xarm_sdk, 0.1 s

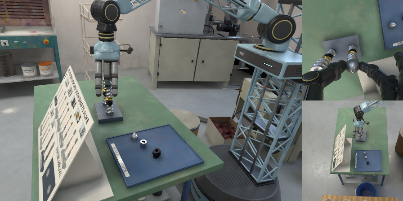R 904 89 182, -1 1 -100, 13 99 1, 23, tips 0 -25 175, 30 100 174, 0 22 177, -30 100 174. Camera 948 927 532, -24 -86 -46, -97 24 6
arm.set_servo_cartesian([903.6, 89.2, 182.4, 179.5, -0.6, 172.5])
arm.set_gripper_position(131)
arm.move_thumb(0.0, -24.6, 175.3)
arm.move_index(30.3, 99.7, 174.5)
arm.move_middle(0.0, 22.1, 177.4)
arm.move_ring(-30.3, 99.8, 174.5)

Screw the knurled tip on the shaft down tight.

arm.set_servo_cartesian([902.8, 90.2, 183.2, 180.0, -0.5, 150.0])
arm.set_gripper_position(48)
arm.move_thumb(0.0, -12.6, 171.4)
arm.move_index(30.3, 97.7, 175.5)
arm.move_middle(0.0, 6.0, 171.4)
arm.move_ring(-30.3, 97.8, 175.5)
